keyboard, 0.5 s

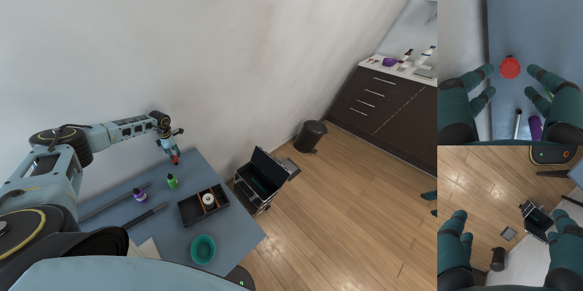R 509 303 89, 0 100 0, -95 0 31, 112, tips 19 -66 131, 19 66 131, -19 66 131, -19 -66 131. L -245 601 482, 1 100 -1, 63 -1 -77, 44, tips 19 30 131, 19 -30 131, -19 -30 131, -19 30 131. Base. Head 18 48. Camera 1498, 0 75 67, 100 0 0

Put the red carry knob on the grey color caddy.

L> f14 x10 thumb 0 -5 0 index 0 5 0 middle 0 5 0 ring 0 -5 0
